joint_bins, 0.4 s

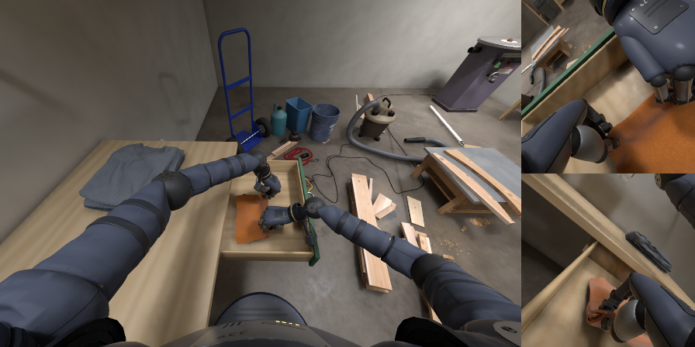R joints 28 35 -59 94 89 -45 -62, 413 -21 727, 1 30 -95, 4 95 30, 5, tips 7 30 124, 22 48 125, 5 52 128, -13 48 122, -28 49 109. L joints 66 2 -92 47 90 -59 -51, 568 -27 728, 1 30 -95, 3 95 30, 0, tips 20 -37 124, 20 -53 126, 2 -47 125, -13 -47 122, -27 -49 109. Torso joints 681. Base. Head 0 49. Camera 128 0 1389, 66 0 -75, 0 -100 0

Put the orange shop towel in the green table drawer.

118 132 136 118 149 127 97 0 128 128 128 128 128 128 128 128 128 128 128 128 128 128 128 123 107 127 98 125 128 122 0 128 128 128 128 128 128 128 128 128 128 128 128 128 128 128 128 128 128 128 128 128
